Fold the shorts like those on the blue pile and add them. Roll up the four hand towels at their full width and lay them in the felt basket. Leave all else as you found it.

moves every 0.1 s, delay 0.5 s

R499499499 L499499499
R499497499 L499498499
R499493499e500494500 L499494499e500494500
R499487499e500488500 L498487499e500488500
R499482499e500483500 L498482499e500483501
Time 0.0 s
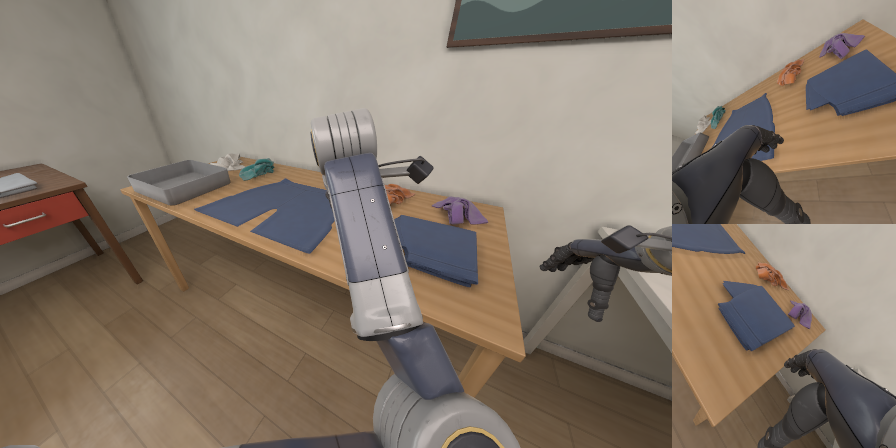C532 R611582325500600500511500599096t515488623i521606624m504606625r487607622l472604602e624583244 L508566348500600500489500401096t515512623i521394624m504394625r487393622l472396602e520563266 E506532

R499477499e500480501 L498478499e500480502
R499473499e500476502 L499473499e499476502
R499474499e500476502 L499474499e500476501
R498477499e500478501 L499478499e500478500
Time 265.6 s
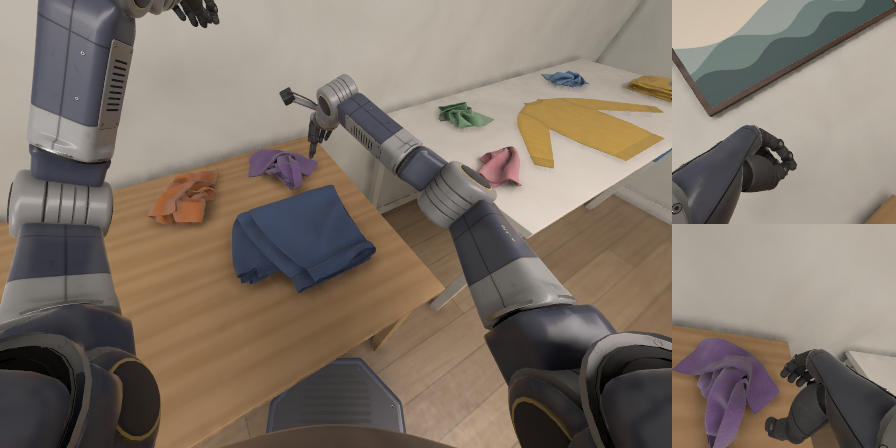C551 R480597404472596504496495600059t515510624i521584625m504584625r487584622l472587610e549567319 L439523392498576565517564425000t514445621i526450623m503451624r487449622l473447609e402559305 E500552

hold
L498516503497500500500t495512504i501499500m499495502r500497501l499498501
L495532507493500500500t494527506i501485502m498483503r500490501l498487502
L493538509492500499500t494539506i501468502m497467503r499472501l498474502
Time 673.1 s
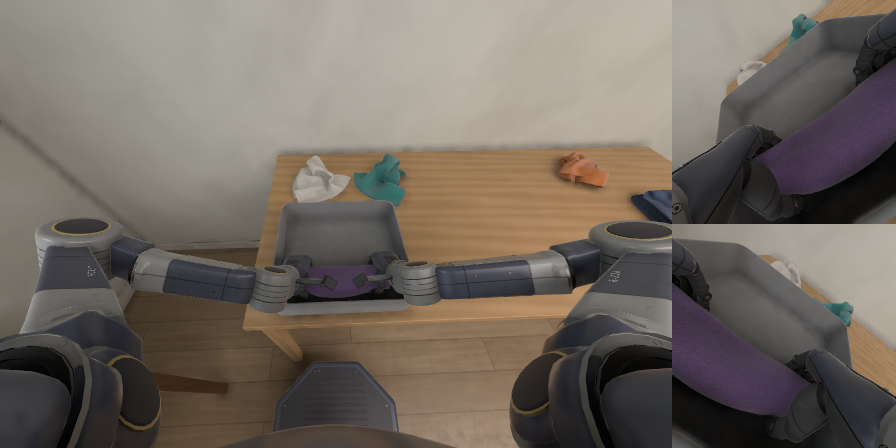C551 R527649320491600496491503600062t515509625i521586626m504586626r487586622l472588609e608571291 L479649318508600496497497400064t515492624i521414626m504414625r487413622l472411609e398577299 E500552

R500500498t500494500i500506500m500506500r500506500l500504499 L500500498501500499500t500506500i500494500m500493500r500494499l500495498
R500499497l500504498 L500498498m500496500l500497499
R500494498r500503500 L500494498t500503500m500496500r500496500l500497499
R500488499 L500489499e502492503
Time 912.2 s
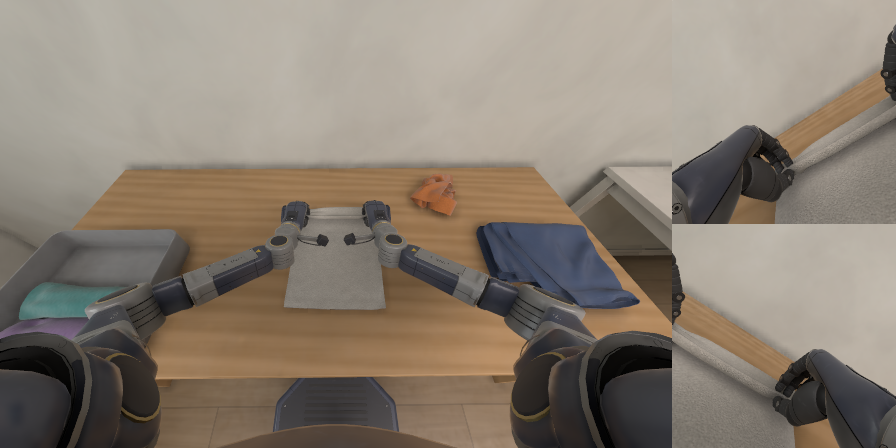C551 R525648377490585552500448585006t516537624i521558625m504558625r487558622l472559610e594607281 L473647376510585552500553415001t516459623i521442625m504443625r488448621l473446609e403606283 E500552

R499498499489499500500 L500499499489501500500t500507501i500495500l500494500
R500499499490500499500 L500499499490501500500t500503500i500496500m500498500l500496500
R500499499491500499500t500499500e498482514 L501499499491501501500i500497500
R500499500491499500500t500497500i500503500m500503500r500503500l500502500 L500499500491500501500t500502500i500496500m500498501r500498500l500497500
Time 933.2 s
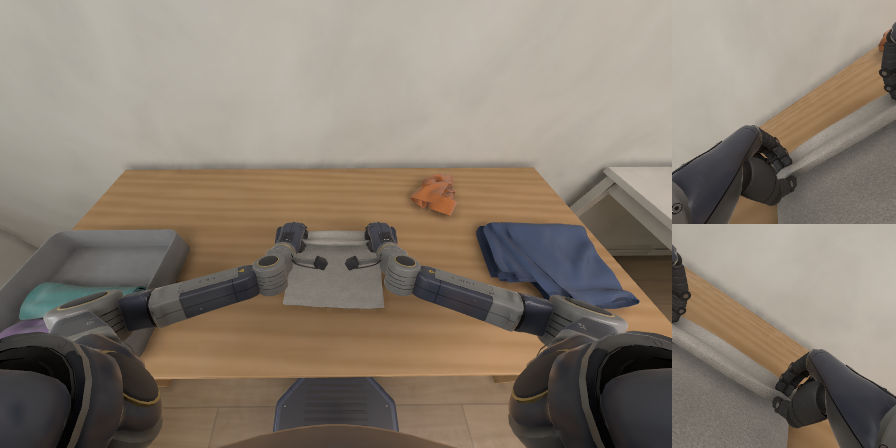C551 R525646350491593536499463593008t516536624i521559625m504559625r487558622l472559609e603602276 L474646350510593536499536407013t516468625i521439625m504439625r487440622l472438609e394601278 E500552

R499500499488499500500t500497500i500504500m500504500r500504500l500504500 L501499499488501501500t500505499i500495500m500496500r500496500l500496500e502483517
R500500498489499499500 L500500499489501500500t500503500i501497500m500496500
R500499498491499499500l501502500 L500499499491501500500r500498500
R499497499494499500500t500499500 L500498498494501500500t500501501
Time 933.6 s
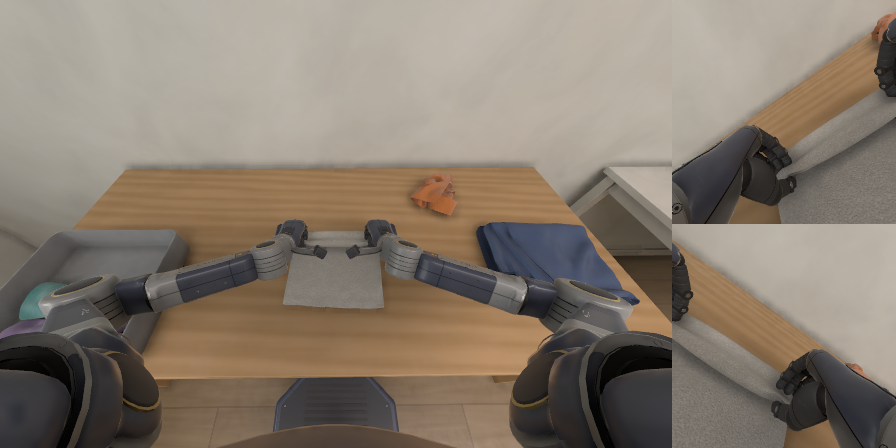C551 R525646349491597522497477597016t515531624i521562625m504562626r488562622l472564609e604597281 L474646350510597523497523403016t515468625i521438625m504437625r487438622l472436609e394596283 E500552

R500496499 L500496499i500501500
R500496499499500500500 L500496499499500500500i500501500
R500496499499500500500 L501496499499500500500m500500501
R500495499 L500495500m500501500
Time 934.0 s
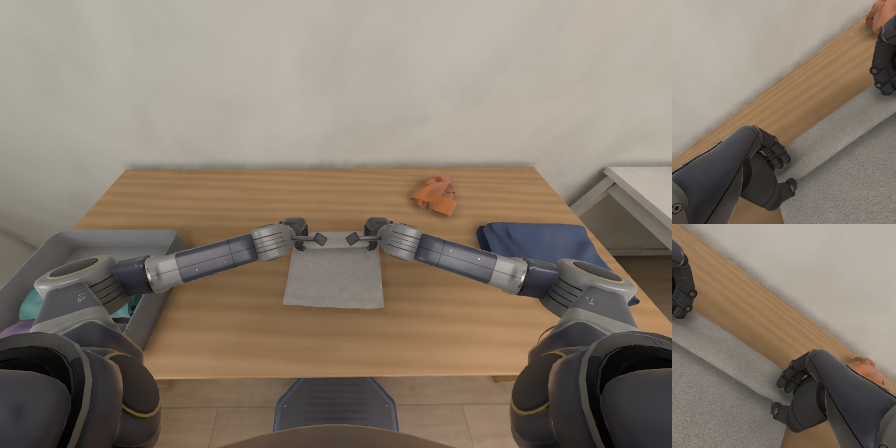C551 R525646349491599508496492600021t515529624i521565625m504565626r488565622l472567609e603591287 L474646349509599508496508400022t515471624i520434625m504435625r487435622l472433609e395590289 E500552

R500495500501500500500 L499494500501500500500
R500495500502500500500 L500495499502500500500
R500494501t500499500i500501500m500501500r500501500l500501500 L500495501t500501500i500499500r500499500l500499500
R500492504501500500500e499494505 L500493504501500500500
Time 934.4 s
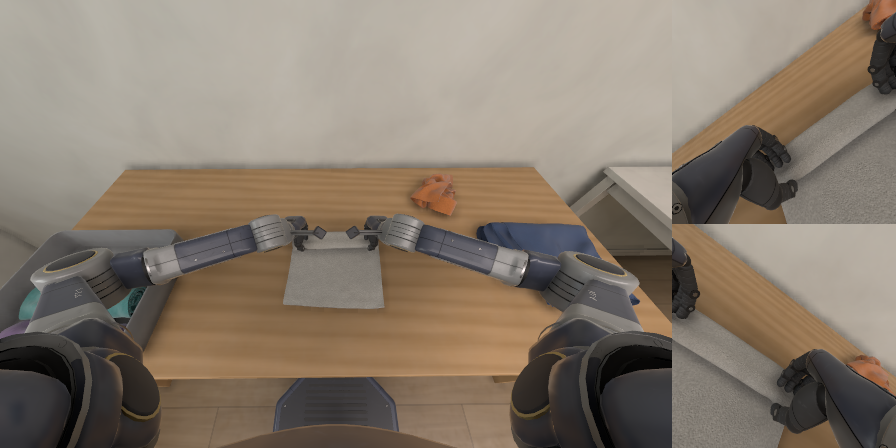C551 R525645348491600500495500600024t515528624i521566625m504566626r488567622l473568609e603589289 L474645348509600500495500400025t515473625i521434625m504432625r487433622l472432609e395588290 E500552

R500491507501500500500t500498500i500502500m500502500r500502500l500502500e499493506 L500491508501500500500i500498500m500499500r500498500l500498500
R500491509i500501500e498494506 L500491509501500500500
R500492508501500500500e498495505 L500492507501500500500
L500495503
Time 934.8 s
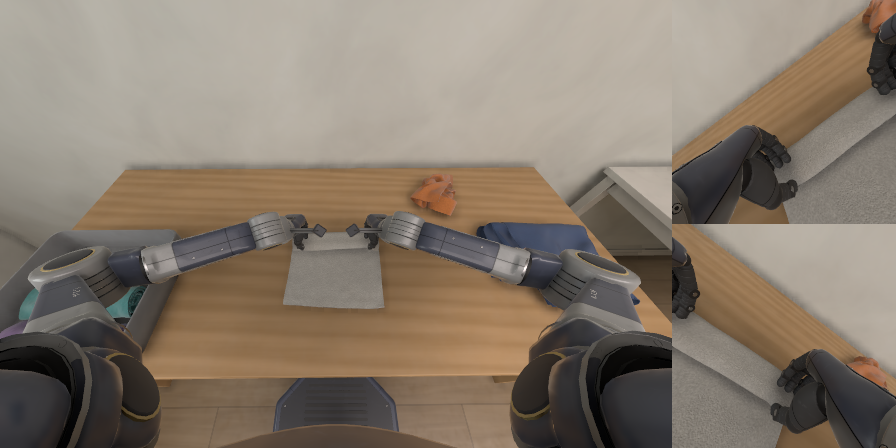C551 R525643348491600501495499600024t515528624i521566625m504566626r488567622l473568609e603589289 L474643349509600501495501400025t515473625i521434625m504433625r487433622l472432609e395587291 E500552

hold
L500499499
hold
hold
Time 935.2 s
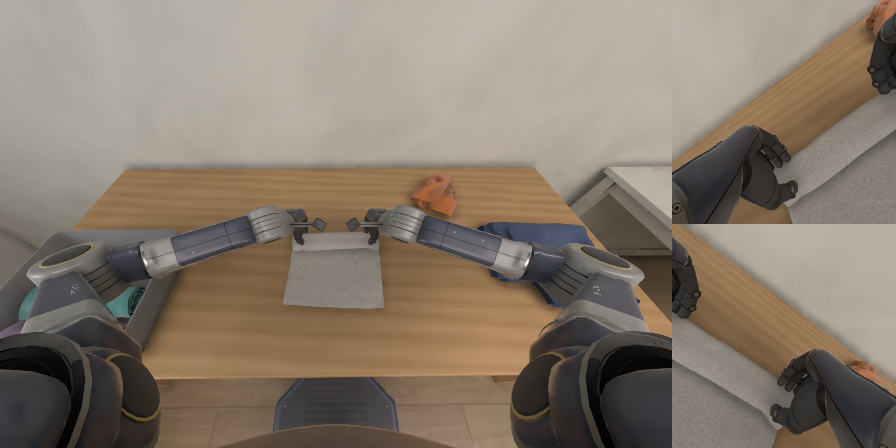C551 R525640352491600502495498600027t515526624i521568625m504568626r488568622l473570609e603586291 L474640352509600502495502400027t515474625i521432625m504433625r487432622l472430609e395585292 E500552

R500500501 L500500500 B499500500
R500499502 L500500502 B497500500
R500499503 L500499503 B495500500
R500499505 L500499504 B494500500
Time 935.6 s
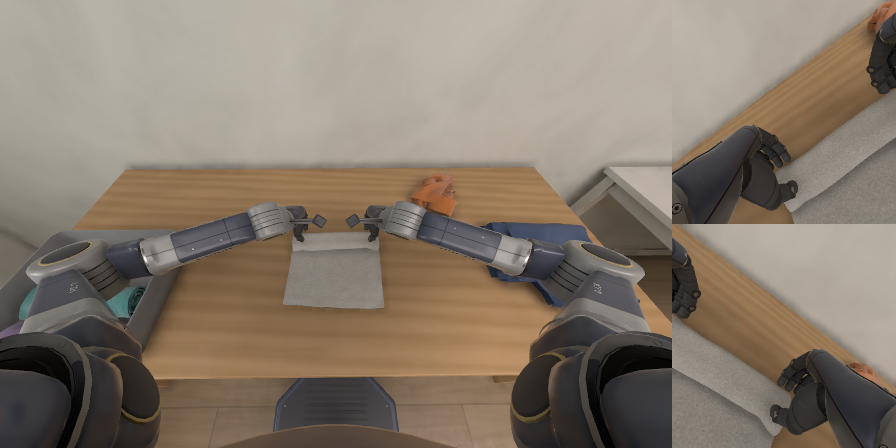C551 R525639353491600502495497600027t515526624i521568625m504568626r488569622l473570609e603585291 L474639353509600502495503400027t515474625i521432625m504432625r487431622l472430609e395585293 E500552

R500499507 L500499506e503496505 B492500500
R500499508 L500499509e503495506 B491500500
R501499509 L500499510 B489500500
R500499510 L500499510 B488500500
R500499511 L500499511 B487500500
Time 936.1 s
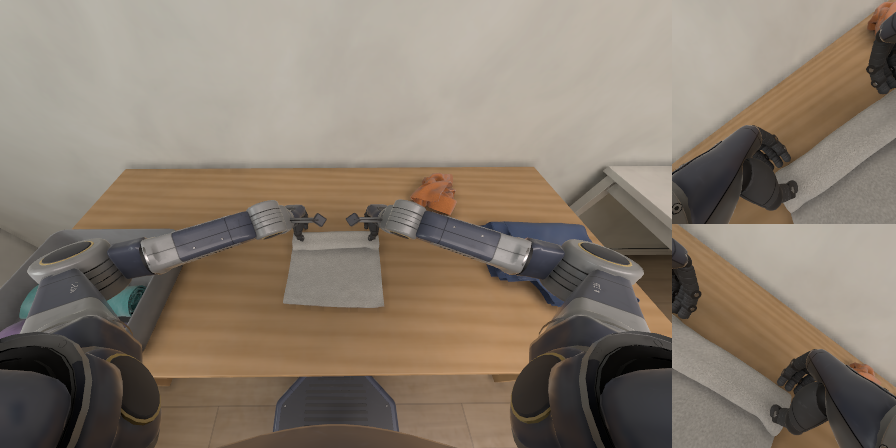C551 R525639354491600502495497600027t515526624i521568625m504568626r488569622l473570609e603585291 L474639354509600502495503400027t515474625i521432625m504432625r487431622l472430609e395585293 E500552

R500499512 L500499512 B486500500
R500500514 L500500514 B485500500
R500499514e494495508 L500500514 B485500500
R501499514e494494508 L500499514 B485500500
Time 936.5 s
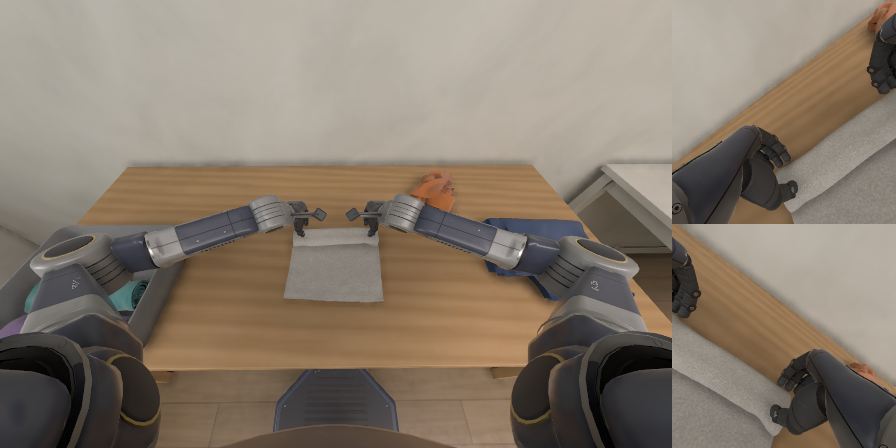C551 R525639358491600502495497600027t515526624i521568625m504568626r488569622l473570609e602585293 L474639358509600502495503400027t515474625i521432625m504432625r487431622l472430609e397583295 E500552

R500499514 L500499515 B484499501
R500499514 L500499515 B484499501
R501499514 L501499514e507495508 B484500500
R500499514 L501499514 B484500500
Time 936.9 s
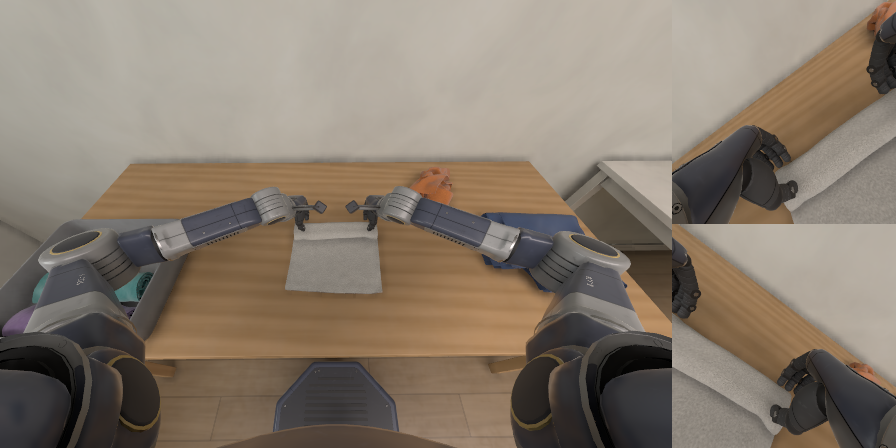C551 R525639364491600502495497600027t515526624i521568625m504568626r488569622l473570609e599584295 L474639364509600502495503400027t515474625i521432625m504432625r487431622l472430609e399583297 E500552

R500499514500501500500 L500499513 B484500500
R500499513 L499499512 B485500500
R500499512 L500499512 B487500500
R500500511 L500500512 B488500500
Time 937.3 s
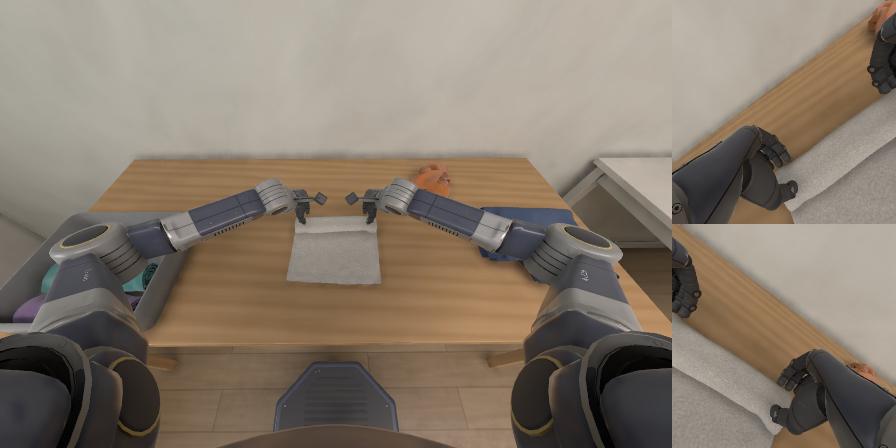C551 R525639370491600502495497600027t515526624i521568625m504568626r488569622l473570609e597583298 L474639371509600502495503400027t515474625i521432625m504432625r487431622l472430609e401582300 E500552

R500500511e494497505 L500500511 B488500500
R500499509e495496505 L500499509 B489500500
R500499506e496497504 L500498507 B491500500
R500500505 L500499505 B493500500
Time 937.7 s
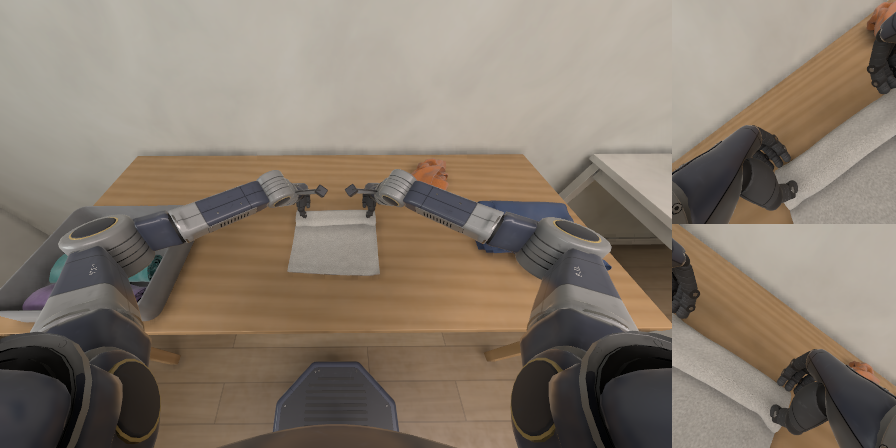C551 R526639377491600502496498600027t515526624i521568625m504568626r488569622l473570609e594582301 L474639377509600502495503400027t515474625i521432625m504432625r487431622l472430609e404581302 E500552

R500499505 L500500505 B494500500
R501499504 L500500504 B496500500
R500499501
hold
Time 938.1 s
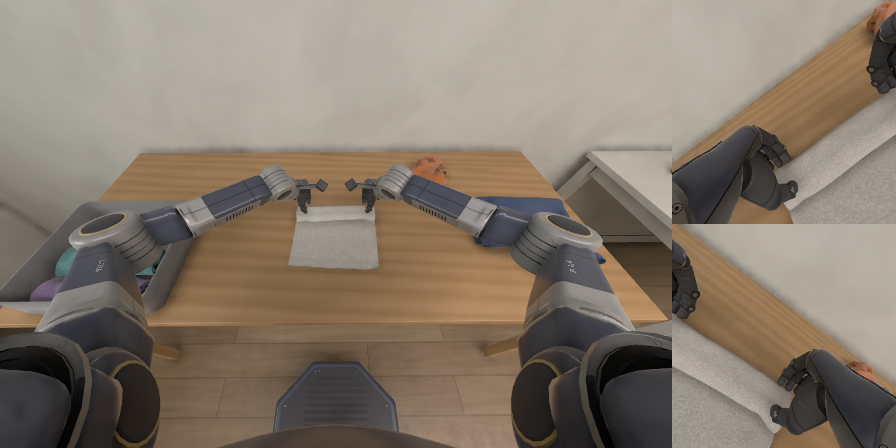C551 R525639382491600502495498600027t515526624i521568625m504568626r488569622l473570609e592581303 L474639382509600502495503400027t515474625i521432625m504432625r487431622l472430609e407580304 E500552

hold
hold
hold
R499504506496500500500t500494500i500505500m500505500r500505500l500506500 L500504505496500500500t500506500i500495500m500494500r500495500l501495500
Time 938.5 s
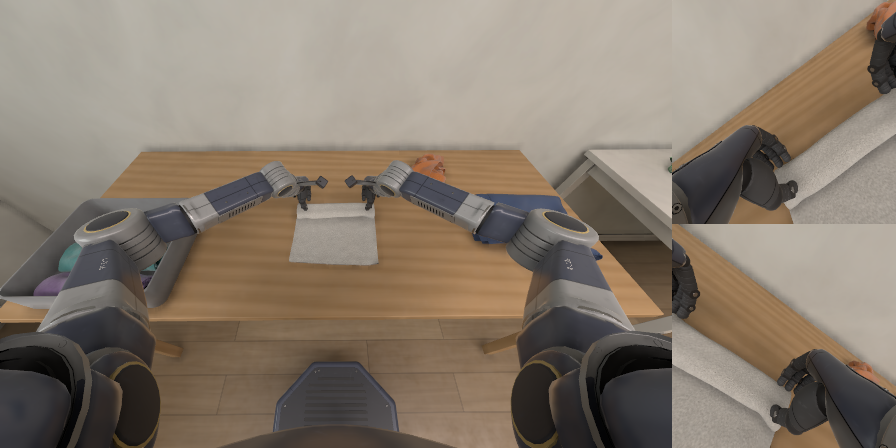C551 R526639384491600502496498600027t515526624i521568625m504568626r488569622l473570609e591580304 L474639385509600502495503400027t515474625i521432625m504432625r487431622l472430609e408580305 E500552

R498510513491499500500i500506500m500506500r500506500 L501509511491501501500i500494500r500494500l501494500
R498512517489499500500 L502512514489501501500
R498512515490499499500t500499500i500501500m500501500r500501500l500501500 L501512513490501500500t501501500i500499500m500499500r500499500l500499500
R499511508493499499500l500499500 L501511507493501500500r500501500
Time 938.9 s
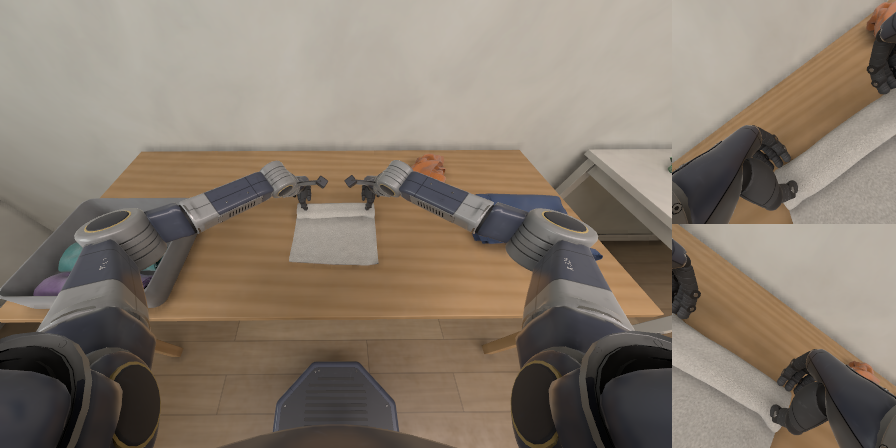C551 R526639384491600502496498600027t515526624i521568625m504568626r488569622l473570609e590580304 L474639385509600502495503400027t515474625i521432625m504432625r487431622l472430609e408580305 E500552

R499510502496499500500t501502500i499500500r500498500 L500510501495500500500t500498500i500499500m500499500r500502500l500502500
R500511499496500500500i500499500m500498500 L500511498496500501500t500499500i500501500m500501500
R500512498496500500500t500501500l500499500 L500512498496501501500l500501500
R500509499497500500500 L500508499497500500500i500502500m500502500
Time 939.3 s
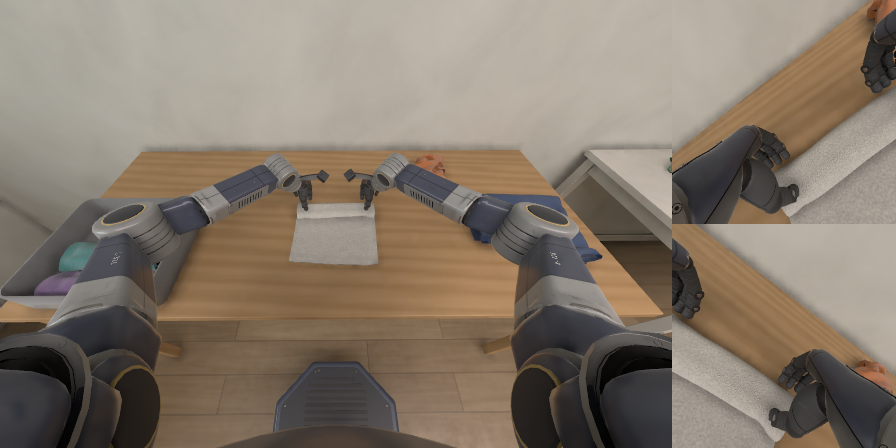C551 R525642388491599493495507600037t515521624i521573625m504573626r488573622l473575609e583580309 L474642388508599493494494400037t514479625i521427625m504427625r487427622l473425609e415579309 E500552

Ri500499500
L500502499500500500500
hold
Lt500501500
